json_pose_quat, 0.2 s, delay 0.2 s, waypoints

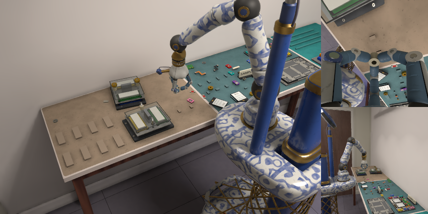R 403 185 132, 0 0 -100, 50 -87 0, 15, tips 0 -17 132, 13 7 132, -13 7 132. Base. Camera -561 919 1046, 64 -42 -64, -57 -82 -4
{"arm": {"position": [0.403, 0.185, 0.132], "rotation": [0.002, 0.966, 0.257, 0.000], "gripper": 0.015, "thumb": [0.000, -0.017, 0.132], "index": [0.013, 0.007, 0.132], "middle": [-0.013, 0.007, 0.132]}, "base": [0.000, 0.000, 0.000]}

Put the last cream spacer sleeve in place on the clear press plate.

{"arm": {"position": [0.387, 0.247, 0.130], "rotation": [-0.003, 0.948, 0.317, 0.004], "gripper": 0.001, "thumb": [0.000, -0.015, 0.131], "index": [0.009, 0.006, 0.130], "middle": [-0.009, 0.005, 0.130]}}
